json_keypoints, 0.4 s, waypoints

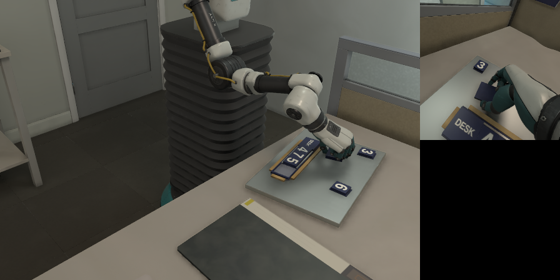R 591 -147 780, -11 37 -92, 95 31 1, 29, tips 16 14 124, 15 73 125, 7 44 71, -10 40 63, -21 39 57. Base. Camera 1008 -1117 1419, -59 62 -52, 72 69 0
{"arm": {"points": [604.5, -191.1, 890.2, 567.8, -154.3, 779.3, 614.6, -139.0, 779.8], "thumb": [15.6, 14.3, 124.3], "index": [15.2, 73.5, 125.3], "middle": [6.5, 43.6, 71.3], "ring": [-9.6, 40.1, 63.3], "little": [-21.1, 39.5, 57.0]}, "base": [0.0, 0.0, 0.000]}

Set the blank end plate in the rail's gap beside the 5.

{"arm": {"points": [600.6, -197.1, 919.4, 572.4, -158.2, 808.1, 604.8, -147.9, 808.7], "thumb": [15.6, 20.7, 123.8], "index": [15.2, 67.5, 124.3], "middle": [6.5, 43.6, 67.6], "ring": [-9.6, 40.2, 60.9], "little": [-21.2, 40.5, 54.2]}, "base": [0.0, -0.1, 0.000]}
